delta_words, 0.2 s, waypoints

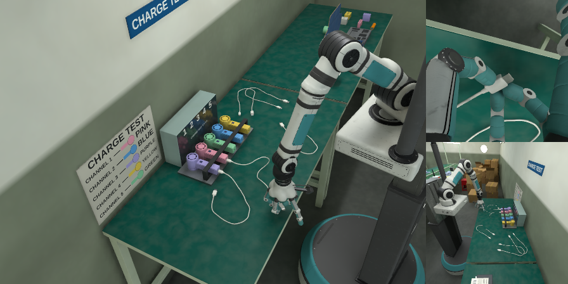R 180 1191 973, -1 100 0, -93 -1 -36, 15, tips 0 -16 132, 95 -31 142, 9 13 133, -9 13 133, -100 -33 140. Base. Camera 1218, -5 65 76, 100 7 0

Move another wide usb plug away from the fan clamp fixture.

R right 0 close 15t500503498i500500500m499497498r501497498l505501502
